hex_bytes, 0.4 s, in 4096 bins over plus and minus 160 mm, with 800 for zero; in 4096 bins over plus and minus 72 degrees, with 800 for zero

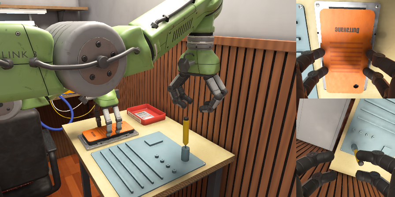R 118 207 506, 0 100 0, -83 0 56, 32, tips 18 -24 131, 18 24 131, -18 24 130, -18 -23 130. L -146 360 704, 1 100 1, -54 0 84, 69, tips 18 41 147, 18 -43 147, -18 -39 147, -18 40 146. Base. Camera 1218, 0 34 94, 100 0 0

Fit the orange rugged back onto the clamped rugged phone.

8068017FD800800800BF08008008008008008008008008008008008008077FC87C7F980A80091F800800800800800800800800800800800800800800800
